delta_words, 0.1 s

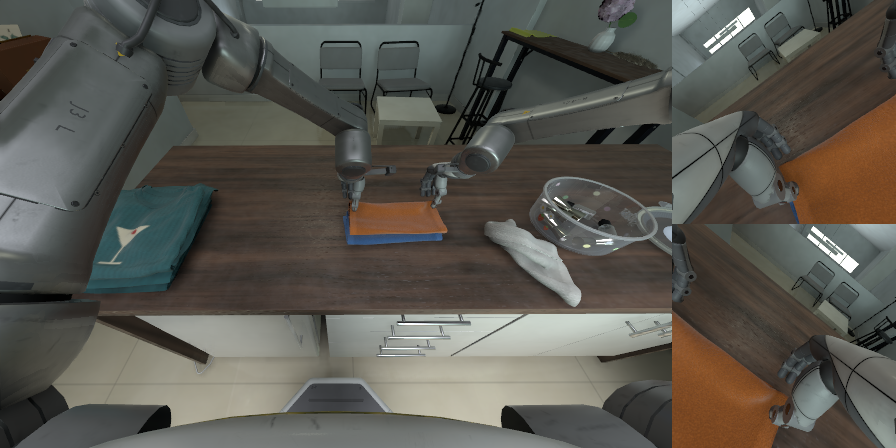R 289 471 516, -2 100 -10, -9 10 99, 41, tips 14 22 134, 25 79 135, 7 80 135, -11 80 132. L 56 472 505, 4 99 -9, 3 -9 -100, 42, tips 14 -22 134, 25 -80 135, 7 -80 135, -11 -80 131. Base. Head 0 49. Camera 1380, 0 75 66, 100 0 0

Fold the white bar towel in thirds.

R up 14 away 1 tipaway 1 open 1t500500500i500500500m500500500r500500500 L up 14 away 1 tipaway 1 close 1t500501500i499500500m500499500r500500500 B500500500 E500500
